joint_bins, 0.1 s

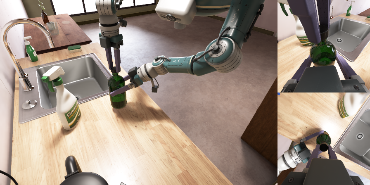R joints 79 -3 -90 52 -99 84 -155, 399 5 1130, 0 0 -100, 50 -87 0, 28. L joints 39 28 -90 88 -20 -34 81, 404 4 1029, 70 -46 -55, -55 -84 0, 73. Torso joints 810. Camera 549 582 1471, -31 -71 -63, -91 41 -2

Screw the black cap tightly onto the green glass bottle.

127 127 127 126 128 127 126 0 128 128 128 128 128 128 128 200 128
